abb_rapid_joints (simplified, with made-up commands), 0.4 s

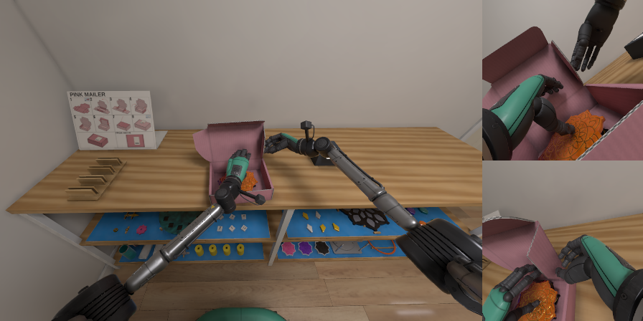R joints 47 32 -39 70 90 -38 19, 652 -104 139, 3 85 -53, 100 -2 2, 13, tips 14 34 124, 21 68 125, 4 55 125, -13 55 122, -27 58 110. L joints 25 12 -45 88 -50 -30 72, 605 -19 80, 72 -17 -68, -65 18 -74, 87, tips 11 3 123, 21 -99 126, 4 -98 126, -13 -101 122, -28 -99 105. Torso joints 285. Base. Head 0 37. Camera 121 -1 547, 75 0 -67, 0 -100 0
T_ROB_R: MoveAbsJ [47.3,31.9,-39.1,70.0,90.4,-38.3,19.3], v10, fine, tool0;
T_ROB_R: g_MoveTo 12.6;
T_ROB_R: Set_thumb [13.7,33.9,124.5];
T_ROB_R: Set_index [20.8,67.9,125.0];
T_ROB_R: Set_middle [4.0,54.9,125.4];
T_ROB_R: Set_ring [-12.8,55.2,121.7];
T_ROB_R: Set_little [-27.5,58.1,109.5];
T_ROB_L: MoveAbsJ [24.7,12.1,-44.6,87.6,-49.8,-30.3,71.7], v10, fine, tool0;
T_ROB_L: g_MoveTo 86.9;
T_ROB_L: Set_thumb [10.7,3.4,123.2];
T_ROB_L: Set_index [20.9,-98.7,125.7];
T_ROB_L: Set_middle [4.3,-98.2,125.6];
T_ROB_L: Set_ring [-12.6,-100.9,121.6];
T_ROB_L: Set_little [-27.9,-98.9,105.3];
Set_torso [285.4];
Set_base [0.0,0.0,0.0];
Set_head [0.0,37.2];

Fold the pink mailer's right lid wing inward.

T_ROB_R: MoveAbsJ [47.8,31.1,-39.5,69.1,90.2,-38.3,19.2], v10, fine, tool0;
T_ROB_R: g_MoveTo 3.8;
T_ROB_R: Set_thumb [14.8,40.8,124.5];
T_ROB_R: Set_index [20.6,68.9,125.1];
T_ROB_R: Set_middle [4.0,49.9,125.4];
T_ROB_R: Set_ring [-12.8,51.8,121.7];
T_ROB_R: Set_little [-27.5,53.9,109.5];
T_ROB_L: MoveAbsJ [24.1,11.4,-44.0,86.2,-52.5,-29.2,74.0], v20, fine, tool0;
T_ROB_L: g_MoveTo 96.0;
T_ROB_L: Set_thumb [17.3,16.5,120.1];
T_ROB_L: Set_index [20.8,-98.0,125.6];
T_ROB_L: Set_middle [4.3,-98.3,125.6];
T_ROB_L: Set_ring [-12.6,-99.0,121.6];
T_ROB_L: Set_little [-27.9,-99.3,104.8];
Set_head [0.1,37.2];
